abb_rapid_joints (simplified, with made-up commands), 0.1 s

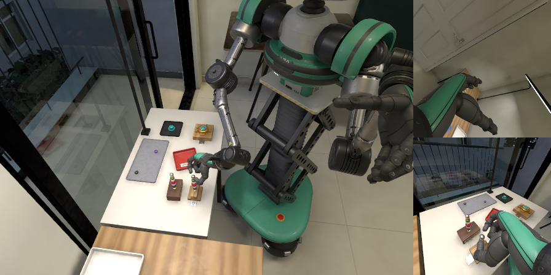R joints 60 -8 -80 54 18 -111 169, 530 2 107, 52 -9 -85, -18 -98 0, 13, tips 17 27 106, 17 67 108, 7 43 73, -10 41 64, -22 40 58. L joints 44 23 24 129 15 -94 105, 477 416 612, 95 -30 6, -30 -90 31, 96, tips 15 12 123, 21 -106 124, 4 -106 125, -13 -107 122, -28 -104 102. Torso joints 348. Camera 821 504 912, -41 -56 -72, -78 62 -4
T_ROB_R: MoveAbsJ [59.8,-8.4,-80.1,54.4,17.6,-110.9,168.6], v10, fine, tool0;
T_ROB_R: g_MoveTo 13.1;
T_ROB_R: Set_thumb [17.2,27.2,106.1];
T_ROB_R: Set_index [17.2,67.4,107.6];
T_ROB_R: Set_middle [6.7,43.2,73.5];
T_ROB_R: Set_ring [-9.6,41.0,64.2];
T_ROB_R: Set_little [-21.9,40.1,58.2];
T_ROB_L: MoveAbsJ [44.1,23.0,23.9,129.4,14.6,-94.5,105.3], v10, fine, tool0;
T_ROB_L: g_MoveTo 96.0;
T_ROB_L: Set_thumb [15.0,12.0,123.1];
T_ROB_L: Set_index [21.1,-105.6,124.2];
T_ROB_L: Set_middle [4.0,-106.2,125.3];
T_ROB_L: Set_ring [-12.6,-106.9,121.5];
T_ROB_L: Set_little [-28.1,-104.4,102.2];
Set_torso [348.0];

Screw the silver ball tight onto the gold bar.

T_ROB_R: MoveAbsJ [60.1,-8.1,-79.8,55.2,17.6,-111.6,168.4], v40, fine, tool0;
T_ROB_R: g_MoveTo 13.0;
T_ROB_R: Set_thumb [17.1,26.6,106.5];
T_ROB_R: Set_index [17.0,67.1,107.5];
T_ROB_R: Set_middle [6.7,43.3,73.2];
T_ROB_R: Set_ring [-9.6,40.5,65.6];
T_ROB_R: Set_little [-21.7,40.1,57.9];
